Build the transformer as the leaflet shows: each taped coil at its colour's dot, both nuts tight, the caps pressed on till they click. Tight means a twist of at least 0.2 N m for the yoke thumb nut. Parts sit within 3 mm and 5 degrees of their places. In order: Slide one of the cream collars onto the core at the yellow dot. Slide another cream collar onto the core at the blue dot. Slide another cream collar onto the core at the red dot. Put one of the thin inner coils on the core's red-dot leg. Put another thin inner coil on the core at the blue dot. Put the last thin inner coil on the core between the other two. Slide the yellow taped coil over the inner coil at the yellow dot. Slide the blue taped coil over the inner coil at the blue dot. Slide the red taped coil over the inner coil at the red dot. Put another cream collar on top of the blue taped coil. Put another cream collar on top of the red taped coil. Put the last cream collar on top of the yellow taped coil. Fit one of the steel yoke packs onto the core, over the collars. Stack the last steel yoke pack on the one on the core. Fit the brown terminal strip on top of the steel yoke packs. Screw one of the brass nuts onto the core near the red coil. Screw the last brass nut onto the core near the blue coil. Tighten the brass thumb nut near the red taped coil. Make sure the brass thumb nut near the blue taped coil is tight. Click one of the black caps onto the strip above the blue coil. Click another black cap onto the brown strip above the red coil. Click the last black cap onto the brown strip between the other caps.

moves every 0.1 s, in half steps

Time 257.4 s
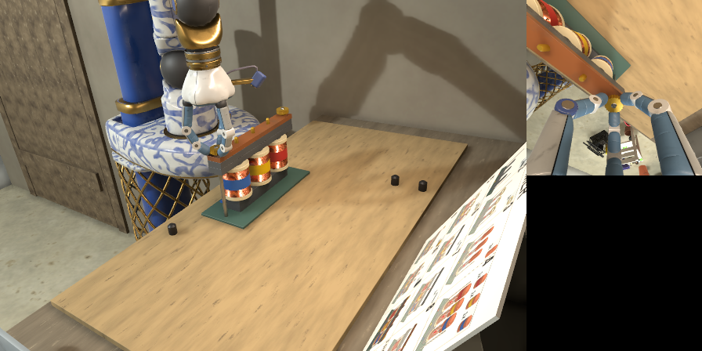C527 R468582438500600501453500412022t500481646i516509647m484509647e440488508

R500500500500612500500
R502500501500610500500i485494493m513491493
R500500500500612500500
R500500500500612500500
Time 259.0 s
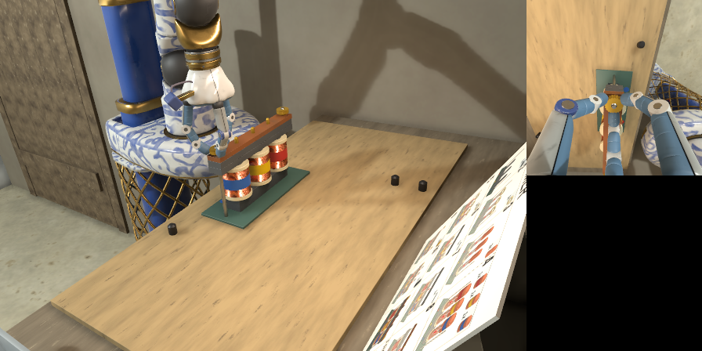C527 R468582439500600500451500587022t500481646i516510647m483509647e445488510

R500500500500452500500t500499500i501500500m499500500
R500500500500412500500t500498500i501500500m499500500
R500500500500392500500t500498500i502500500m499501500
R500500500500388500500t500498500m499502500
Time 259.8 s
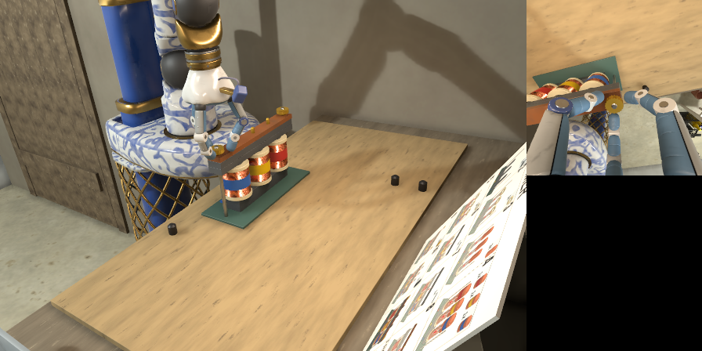C527 R468582439500600500405500469036t500474646i522513646m477513646e443488509

R500498500502388501500
R500498500501388498500
R500500500501388498500
R500500500500386500500
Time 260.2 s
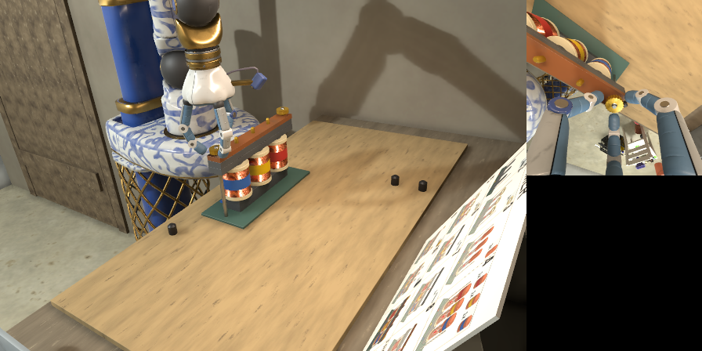C527 R468582439500600500459500409036t500474646i523513646m477513646e440489508

R500500500500388500500
R500500500500388500500
R500500500500386500500e484502492
R500500500500388500500
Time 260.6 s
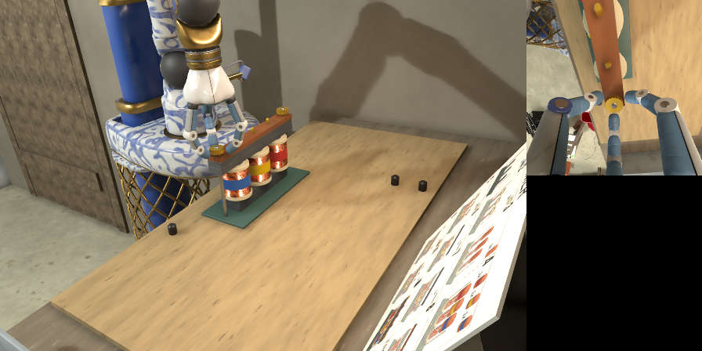C527 R468582439500600500540500408036t500474646i523513646m477513646e438489507

R498500499500386500500
R500500500500388500500
R500498500500386500500
R500498500500388500500
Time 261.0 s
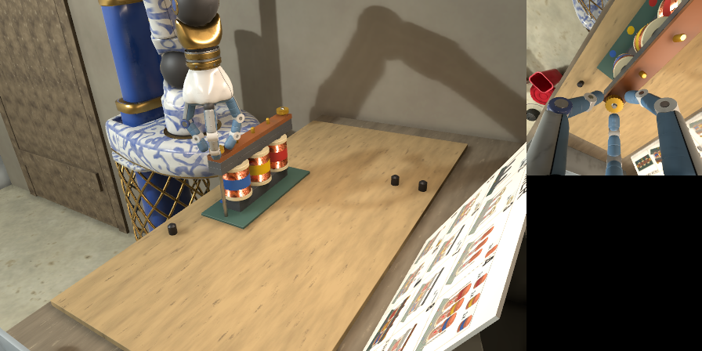C527 R468582439500600500595500467036t500474646i523513646m477513646e435489506

R500500500500386500500e479506491
R500500500500388500500
R500500500500390500500
R502500501500388500500
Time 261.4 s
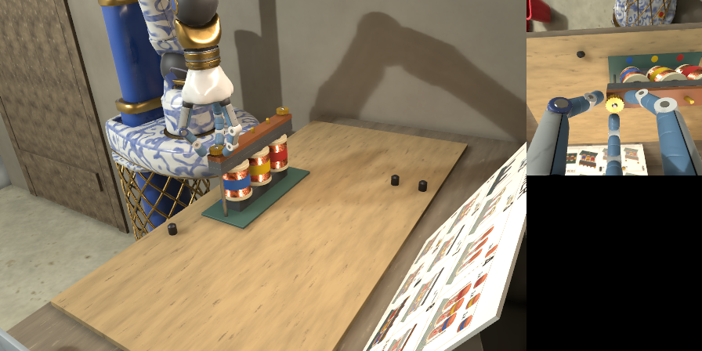C527 R468582438500600500592500539036t500474646i523513646m477513646e431490505

R500500500500386500500
R498500499500386500500e469510485
R500500500498388499500
R500500500498396499500
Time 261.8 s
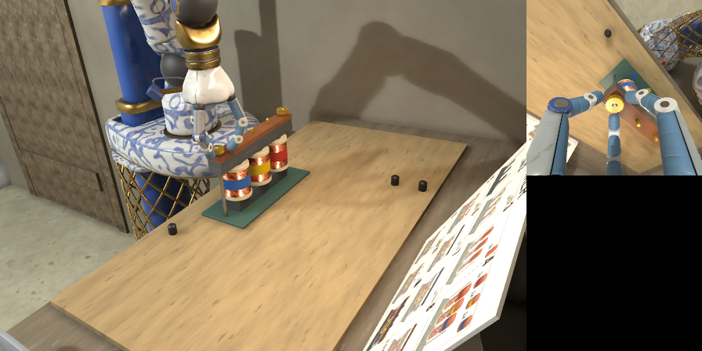C527 R468582438500600500533500594036t500474646i523513646m477513646e425492502

R500498500500434500500
R500500500500474500500
R500500500
hold
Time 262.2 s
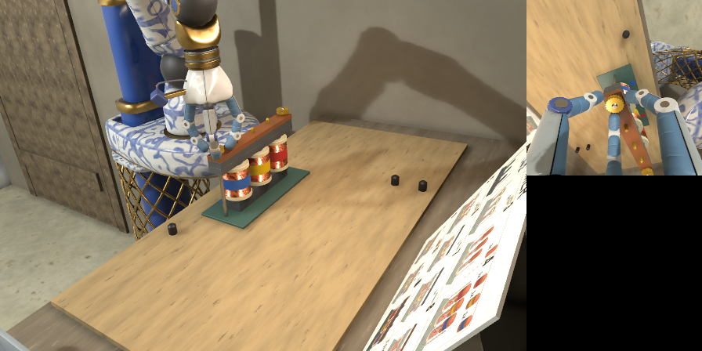C527 R468582439501600500493500600036t500474646i523513646m477513646e423493501

Rt500502500i498499500m502499500
R500500500500502500500t500505500i496498500m504498500
R500502500500504500500m504498500
R500502500500504500500t500505500i496498500m504498500
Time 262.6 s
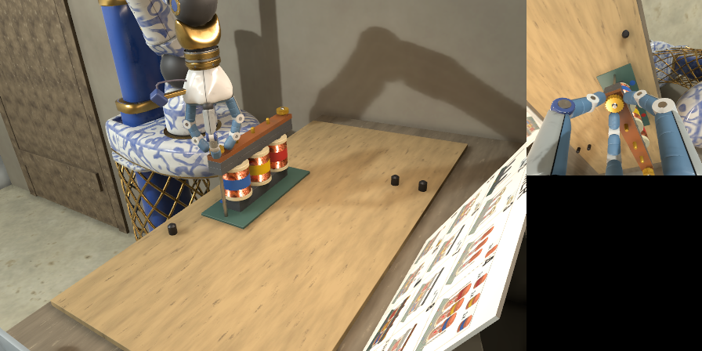C527 R468582439501600500495500600029t500478646i520512646m480511647e423493501

R500500500500506500500t500505500i496498500m504498500
R500500500500508500500t500505500i496498500m504498500
R500500500500518500500t500499500i501500500m504498500
R500500500500552500500t500503498i496497498m504497498
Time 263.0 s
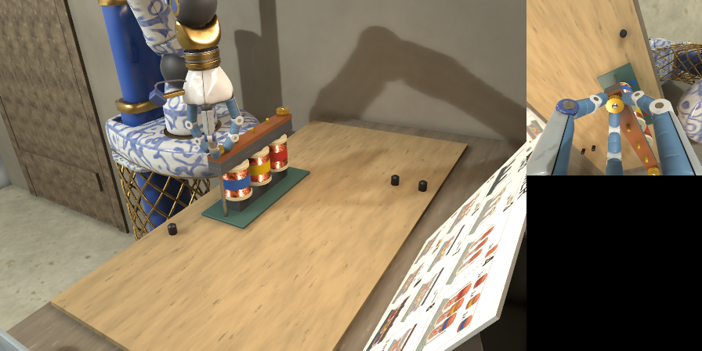C527 R468582438501600500502500600024t500481647i518511647m483511647e424493501

R500500500500586500500t500509496i489494495m510493495
R500500500502604501500t500513494i484492492m514490492
R500500500502606501500t500514494i483492491m515490491
R500498500500608500500e520494510
